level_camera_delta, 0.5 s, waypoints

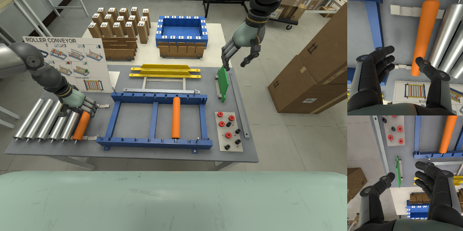R 241 360 442, 0 100 1, -100 0 0, 45, tips 0 -32 145, 23 31 146, 0 31 146, -23 31 146. L -429 570 348, 1 100 0, -100 1 3, 47, tips 0 33 145, 23 -32 147, 0 -32 147, -23 -31 147. Base. Head 0 60. Camera 680, 0 87 50, 100 0 0

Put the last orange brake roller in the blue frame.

R500500500500500500501t500500500i500500500m500500500r500500500 L445526501500500501501t500500500i500500500m500500500r500500500 B500500500
